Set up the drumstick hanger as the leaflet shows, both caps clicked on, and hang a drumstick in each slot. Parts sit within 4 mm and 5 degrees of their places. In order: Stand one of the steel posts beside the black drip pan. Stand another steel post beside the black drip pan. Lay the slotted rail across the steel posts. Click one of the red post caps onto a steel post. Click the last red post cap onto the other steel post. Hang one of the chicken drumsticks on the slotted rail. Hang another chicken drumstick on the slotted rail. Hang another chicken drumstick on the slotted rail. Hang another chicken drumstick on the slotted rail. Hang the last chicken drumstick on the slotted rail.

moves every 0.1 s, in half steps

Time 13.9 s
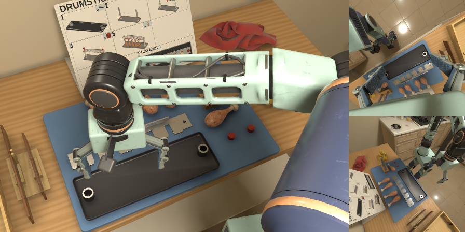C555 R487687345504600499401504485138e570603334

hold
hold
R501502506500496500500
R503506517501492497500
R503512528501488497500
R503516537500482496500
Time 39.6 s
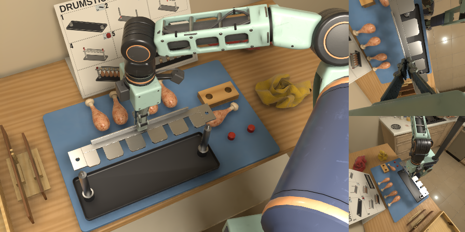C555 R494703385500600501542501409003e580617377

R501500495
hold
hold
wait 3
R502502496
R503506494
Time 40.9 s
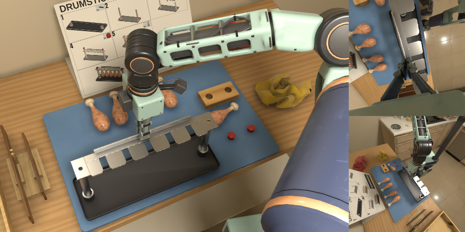C555 R495708381500600500542500409003e581617376

R501510497
R502512499
R502512499
R500514500
R500514500
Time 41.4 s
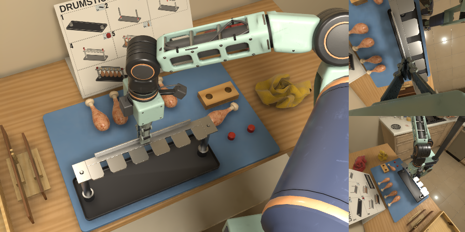C555 R496712381500600500542500409003e580617377

R500512500e501508509
R500506500
R500502500
R500500500500500500500
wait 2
R500502500500500500516
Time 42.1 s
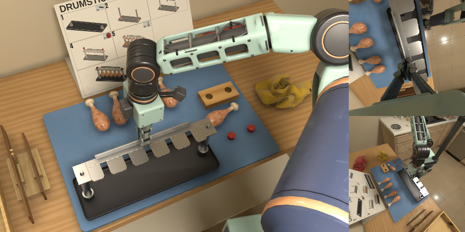C555 R496713381500600500542500409003e580619378

hold
hold
hold
hold
hold
R503492501
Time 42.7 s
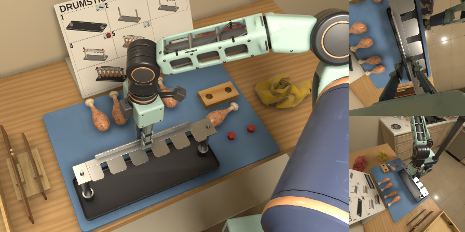C555 R496714381500600500542500409022e580619378

R505478501
R516470507
R535468516
R559474526
R580486534e571486482
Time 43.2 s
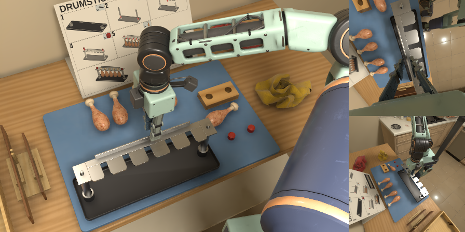C555 R503707384499600500542500409022e588615374

R592496539e579492484
R598500545e580496483
R600500544e579500481
R600500544e579506481
R600500544e576510483
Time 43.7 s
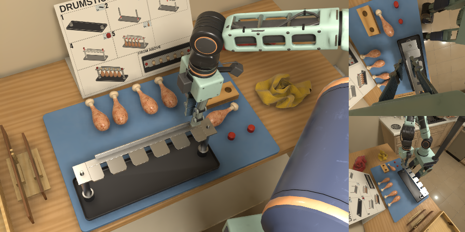C555 R529706396499600500542500409022e611614369

R600500544e573514483
R598506545e571518482
R593514540e563520484
R584530537e553522492
R574550531
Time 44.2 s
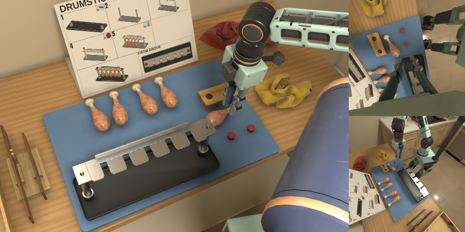C555 R553708406499600500542500409022e630620365

R566570529501500497522
R559582526
R554586524
R551584524
R546574519e525532518
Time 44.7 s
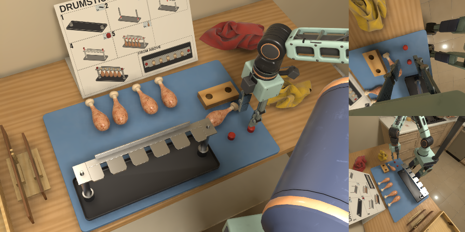C555 R571731414500600499542499409044e638627368

R537560515
R524538509
R509516504
hold
hold
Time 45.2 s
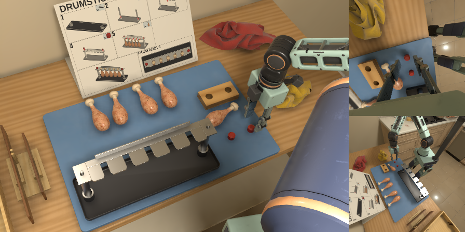C555 R576740416500600500542500409044e641631371

hold
R500500500
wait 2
R500510500
R499522498
R499530498
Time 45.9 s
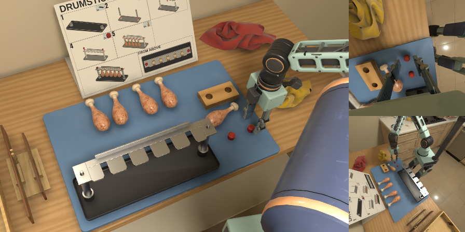C555 R576743416500600500542500409044e640632372

R500530500
R500526500
R498520501
hold
R499502498
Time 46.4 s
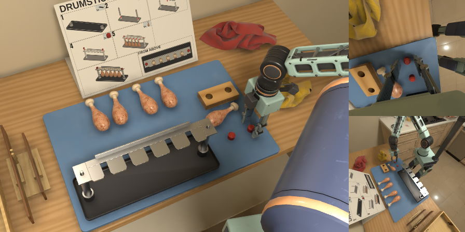C555 R576748416500600500542500409044e640634375

hold
R500500500500500500460
R500500500500500500460
R500500500500500500460
R500500500500500500468
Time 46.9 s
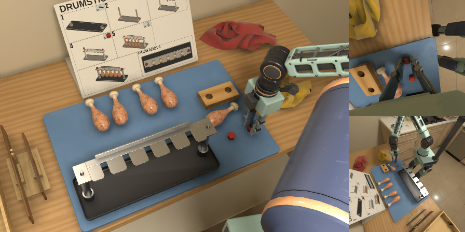C555 R576748416500600500542500409021e639634375

hold
hold
hold
hold
R499482498
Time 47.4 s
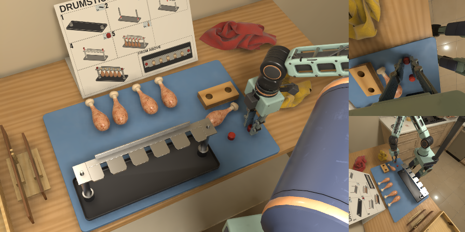C555 R576748416500600500542500409021e639634375

R495460496e505486481
R485440490e499478475
R473424486e490470471
R460416479e483466471
R453410474e479466473
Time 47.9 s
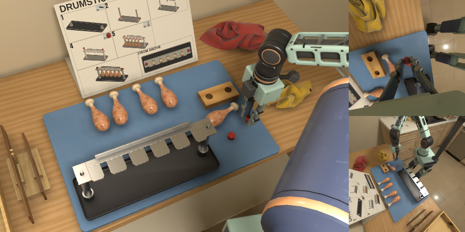C555 R569729412500600501542500409021e638627368

R451408471e479468475
R450410469
R445422470
R439434466
R432456463
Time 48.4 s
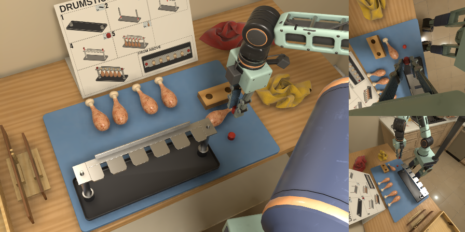C555 R554708403501600500542500409021e630618362

R428478461
R426492460
R430500460
R440502465
R455502475
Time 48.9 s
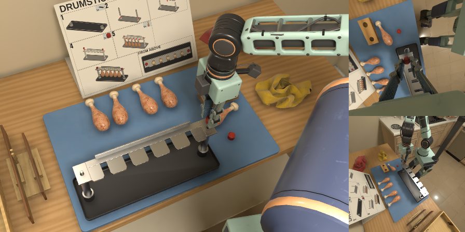C555 R537706394501600500542500409021e616613364

R476502486
hold
R500500500
hold
hold
hold
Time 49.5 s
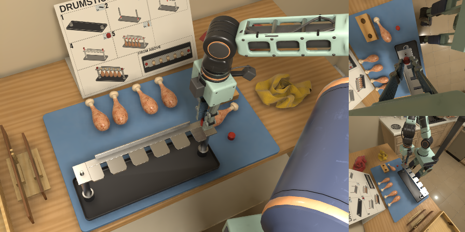C555 R534706392500600500542500409021e614613364

hold
R506502503
R510506506
R513510506
R513514506
R509514504
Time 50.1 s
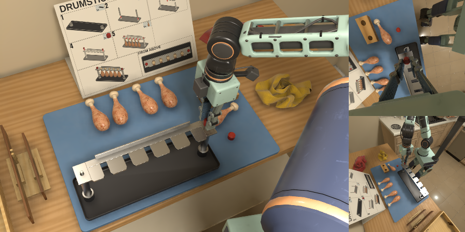C555 R537708393500600500542500409021e616613364

R504514502
R501516502
R500518500
R500520500
R500520500
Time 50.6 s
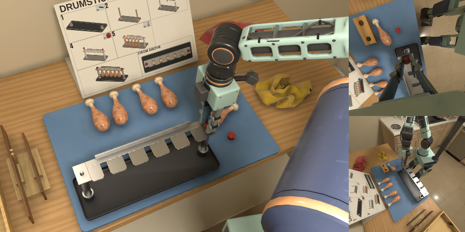C555 R537712393500600500542500409021e615614366

R500522500
R500528500
hold
hold
hold
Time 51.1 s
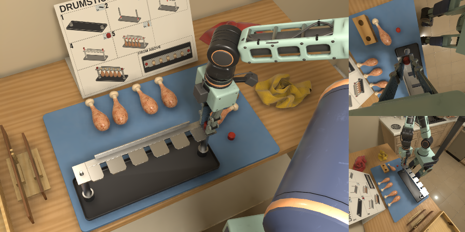C555 R537713393500600500542500409021e614614366

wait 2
R503516501
R503508501
R502502499
R502496499
R502494499
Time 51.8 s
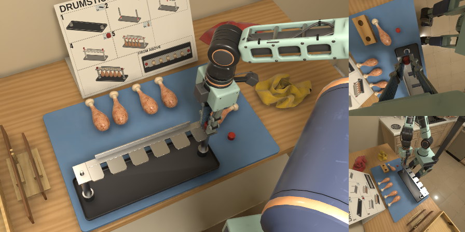C555 R537713393500600500542500409021e615614365

R500494500
hold
hold
hold
R500502500
R500504500500500500513
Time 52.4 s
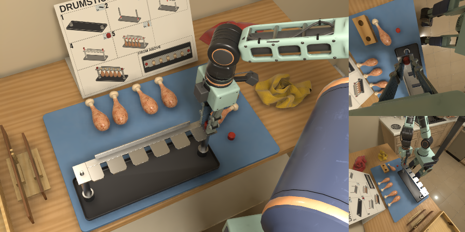C555 R537713393500600500542500409021e615614365

R500504500
hold
hold
R500498500
R503484501
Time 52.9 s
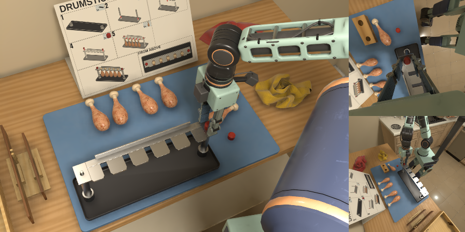C555 R537713393500600500542500409034e615614365

R506470503
R519466512
R535468524
R556480537
R569500543
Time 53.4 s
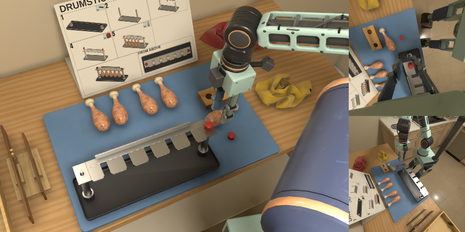C555 R547705400500600500542500409034e622615362

R565526540e547524505
R553550536500500500510
R536576525
R522592515
R514598508
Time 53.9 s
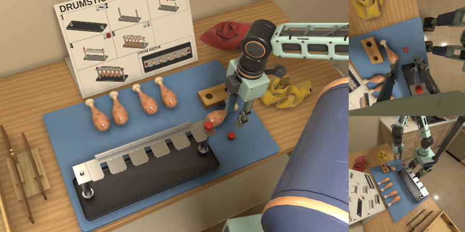C555 R558724407500600499542499409044e630621367

R514596508e495524540
R511580507
R507560505
R505532501
hold
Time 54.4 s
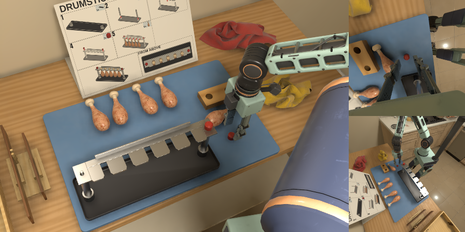C555 R560740408500600499542500409044e629626375

R500500500
hold
hold
hold
R500510500
R500522500
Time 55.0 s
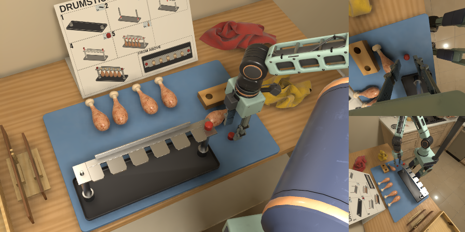C555 R560741408500600500542500409044e628626376

R498532501
R500534500
R500528500
R500518500
R500510500
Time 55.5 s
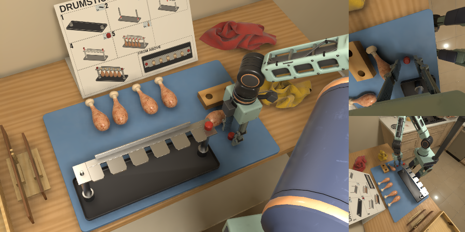C555 R560748408500600500542500409044e627629380

hold
hold
R500498500500500500460
R500500500500500500460
R500500500500500500460
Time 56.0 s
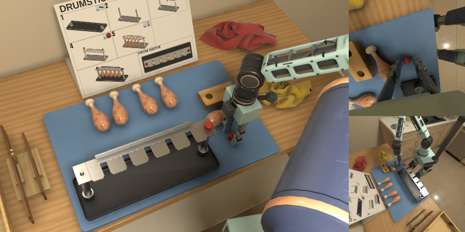C555 R560749408500600500542500409030e627629380

hold
hold
hold
hold
hold
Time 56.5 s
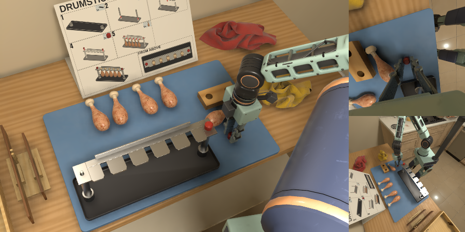C555 R560749408500600500542500409021e627629380

R500482500e507496491
R497460499e509488481
R497436499e509478467
R496420498e509474460
R493408495e510474457
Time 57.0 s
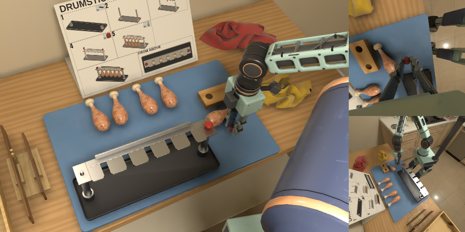C555 R560738408500600500542500409021e629624373

R490400494e507476457
R487398494e505478460
R484406493e499482470
R474418487e488482479
R460440479e477484493
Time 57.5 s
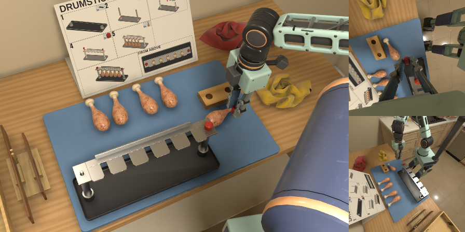C555 R555710406500600500542500409021e629618363

R443466473
R431488466
R425498463
R423500459
R424502461
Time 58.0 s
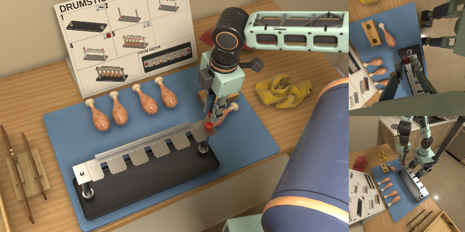C555 R537706396501600500542500409021e615613365

R425500463
R424500461
R423500459
R425500463
R424500461e440504517
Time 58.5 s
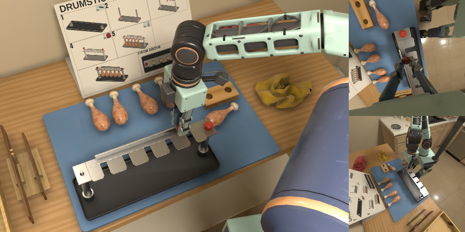C555 R516706386501600500542500409021e598611367

R421502460e438508520
R422502462e437510519
R424500461e437512516
R424500461e436516514
R422500462e433518512
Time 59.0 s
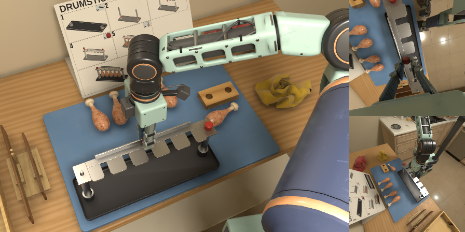C555 R495706375500600500542500409021e580614372

R424500461e432520510
R426500460e431522505
R424502461e430524504
R424502461e428528500
R422502462
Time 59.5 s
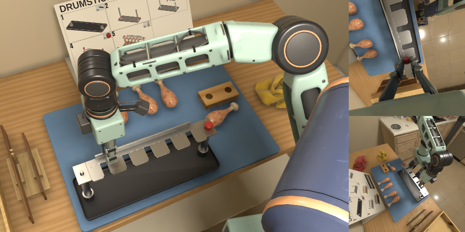C555 R474706365501600500542500409021e559621374

R427500462
R430500464
R442500469
R457500479
R478500490
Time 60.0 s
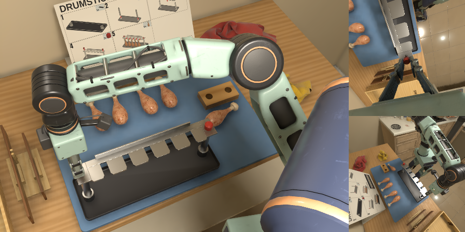C555 R457706356500600500542500409021e543628370

R494500497
hold
hold
hold
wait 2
R504504502
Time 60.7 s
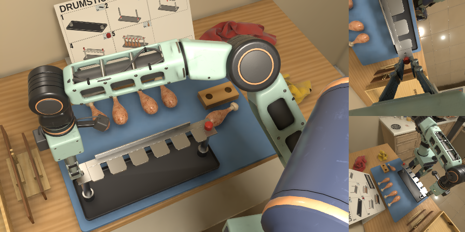C555 R456706356500600500542500409021e543629370

R510508506
R513512506
R512514505
R508514502
R504514502
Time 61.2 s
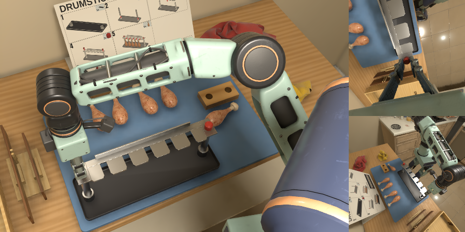C555 R459709357500600500542500409021e545628371

R501516502
R500520500
R500520500
R500520500e496510509
R500526500
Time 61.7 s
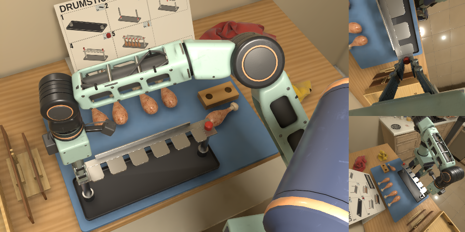C555 R459712357499600500542500409021e544629372

R500530500
hold
hold
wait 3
R499524503
R499520503
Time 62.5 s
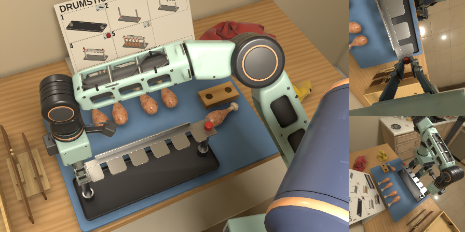C555 R459713357499600500542501409021e544629372

R499512503
R501504502
R501500502
R500496500
R500494500
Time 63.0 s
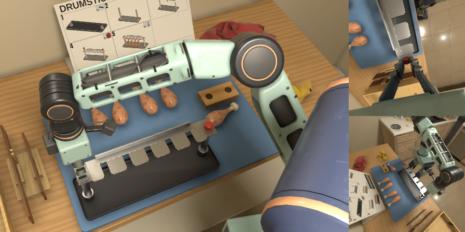C555 R459713357500600500542500409021e545629372

hold
hold
hold
hold
R500502500
R500504500500500500513
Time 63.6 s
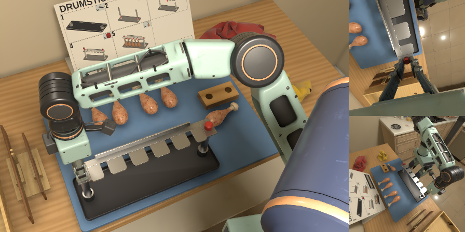C555 R459712357500600500542500409021e545629372

hold
hold
R500502500
R500500500
R500484500
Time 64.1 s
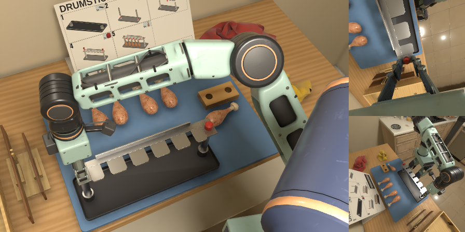C555 R459713357500600500542500409034e545629372

R500468500
R502462499
R501464502502498499500
R500474516502490499500
R498486532500480500500
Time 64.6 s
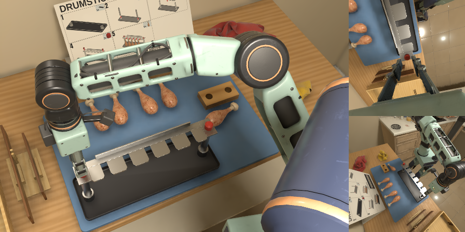C555 R459704358500600500545501411034e546627370

R498496557498466501500
R498500575498452501500e505530541
R498510592500442500500e501540548
R496522604500432500515
R495536607502428499500
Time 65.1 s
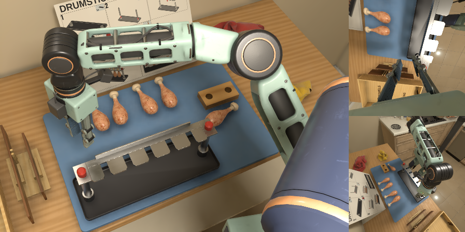C555 R459705379500600499581500441035e546635381

R494550605503426501500
R495560603504426500500
R497566602504426500500
R495568594505428501500e492562535
R495570594504428502500
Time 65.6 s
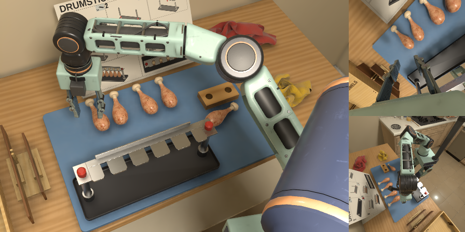C555 R458721407500600501600500505049e544651391

R496564584501434502500
R497554569500446500500
R496538549500460500500
R496526533500472500500
R498512517500486500500
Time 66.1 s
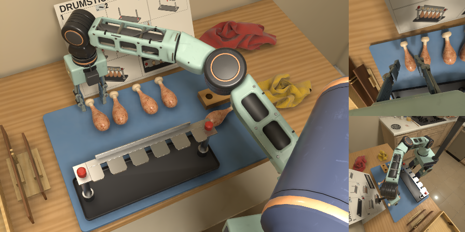C555 R457734424500600500587500549049e539664394

hold
hold
hold
hold
R500516500
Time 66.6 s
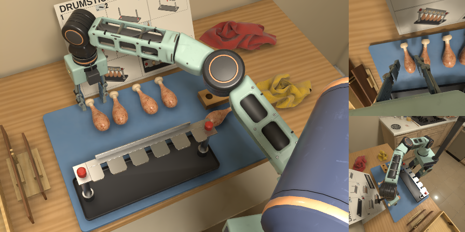C555 R457735425500600500586500550049e539665394

R499534498
R497546499
R498548501
R500544500
R500534500
